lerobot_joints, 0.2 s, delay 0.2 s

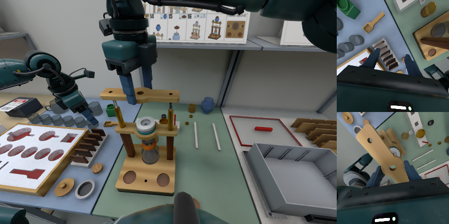R joints 125 -5 -94 72 -55 94 8, 385 108 1114, 1 0 -100, 94 -35 1, 59. L joints 115 73 -109 108 -79 81 -10, 443 339 963, 14 -15 -98, -69 -72 1, 68. Torso joints 337. Base. Head 6 39. Camera 114 9 1276, 77 8 -63, 10 -99 0
{"right_j1.pos": 125.1, "right_j2.pos": -5.4, "right_j3.pos": -93.7, "right_j4.pos": 71.9, "right_j5.pos": -55.4, "right_j6.pos": 94.0, "right_j7.pos": 7.9, "right_grip.pos": 54, "left_j1.pos": 114.8, "left_j2.pos": 72.7, "left_j3.pos": -109.3, "left_j4.pos": 107.5, "left_j5.pos": -79.3, "left_j6.pos": 80.5, "left_j7.pos": -10.1, "left_grip.pos": 62, "t1.pos": 337.4, "forward.pos": 0.0, "left.pos": 0.0, "turn_left.pos": 0.0, "pan.pos": 6.0, "tilt.pos": 39.1}

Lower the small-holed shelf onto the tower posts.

{"right_j1.pos": 124.8, "right_j2.pos": -5.4, "right_j3.pos": -93.9, "right_j4.pos": 72.2, "right_j5.pos": -55.6, "right_j6.pos": 93.7, "right_j7.pos": 7.9, "right_grip.pos": 44, "left_j1.pos": 114.8, "left_j2.pos": 72.7, "left_j3.pos": -109.3, "left_j4.pos": 107.5, "left_j5.pos": -79.3, "left_j6.pos": 80.5, "left_j7.pos": -10.1, "left_grip.pos": 62, "t1.pos": 337.4, "forward.pos": 0.0, "left.pos": 0.0, "turn_left.pos": 0.0, "pan.pos": 5.9, "tilt.pos": 39.1}
